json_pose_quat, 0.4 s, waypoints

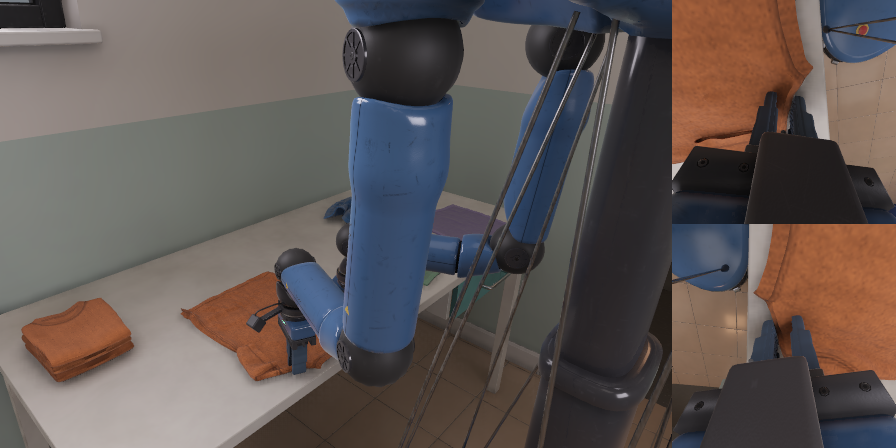R 381 -80 819, 0 0 -100, 94 34 0, 19. L 386 83 815, 0 0 -100, -91 40 0, 18. Base. Camera -216 633 1484, 62 -68 -40, -73 -68 2
{"right": {"position": [0.381, -0.080, 0.819], "rotation": [0.001, 0.573, 0.820, -0.001], "gripper": 0.019}, "left": {"position": [0.386, 0.083, 0.815], "rotation": [0.001, -0.546, 0.838, 0.001], "gripper": 0.018}, "base": [0.000, 0.000, 0.000]}

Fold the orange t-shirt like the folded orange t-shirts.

{"right": {"position": [0.381, -0.080, 0.817]}, "left": {"position": [0.385, 0.083, 0.812], "rotation": [0.001, -0.546, 0.838, 0.002], "gripper": 0.017}}
